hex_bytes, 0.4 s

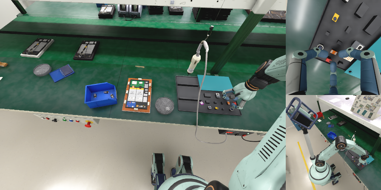R 512 598 329, 0 100 0, 9 0 100, 30, tips 0 -23 133, 20 11 132, -20 12 133. Base. Head 5 58. Camera 636, 0 85 53, 100 0 0

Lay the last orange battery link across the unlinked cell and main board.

7FF80B8C2800800800D278008287EC7DF7F37EE8257E07ED800800800800800
